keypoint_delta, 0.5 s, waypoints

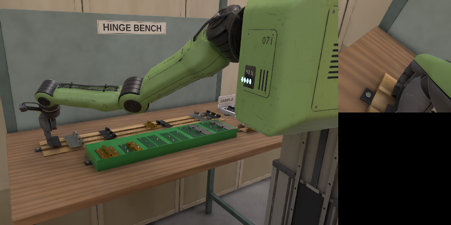R -441 393 921, 2 100 1, -51 0 86, 33, tips 15 14 124, 13 79 125, 6 45 63, -10 42 56. Base. Camera 431, 1 29 96, 100 -2 0

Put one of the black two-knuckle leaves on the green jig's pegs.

R526455481497499514520499492t503538489i506465490m500500500r500500500 B500500500
